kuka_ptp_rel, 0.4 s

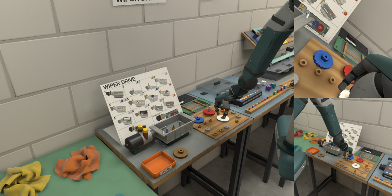R joints -51 37 121 -15 0, 373 409 929, -1 0 -100, 64 77 0, 13, tips 15 27 124, 15 67 125, 6 43 74. Torso joints 721. Base. Camera -648 315 1472, 82 40 -41, 43 -90 -4

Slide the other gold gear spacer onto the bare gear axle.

PTP_REL {A1 8.95, A2 3.66, A3 0.02, A4 -3.83, A5 0.08}
GRIP(13.7)
